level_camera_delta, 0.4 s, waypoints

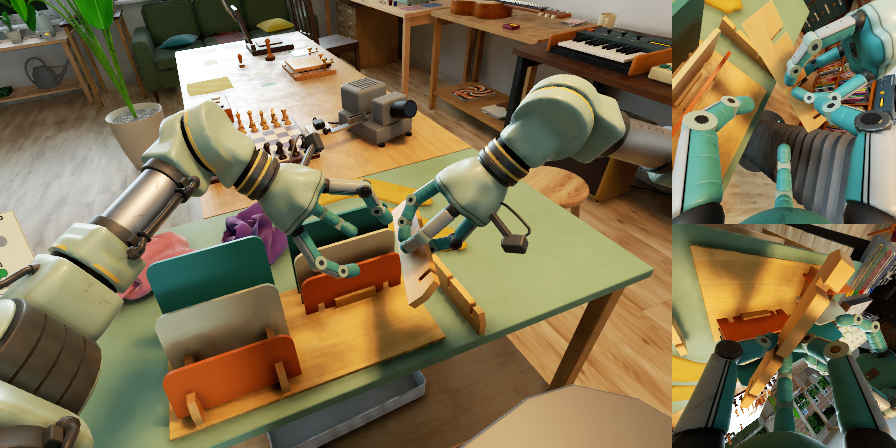R 79 378 431, -66 75 1, -75 -66 0, 11, tips 0 -16 147, 10 7 144, -10 7 144. L 6 350 418, 74 67 0, 67 -74 -1, 76, tips 0 47 147, 40 -23 147, -40 -23 147. Base. Camera 574, -5 61 79, 100 8 0

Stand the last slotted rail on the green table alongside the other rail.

R570547539505487469489t500512495i494495496m507495496 L407490463500500500501t500500500i500500500m500500500
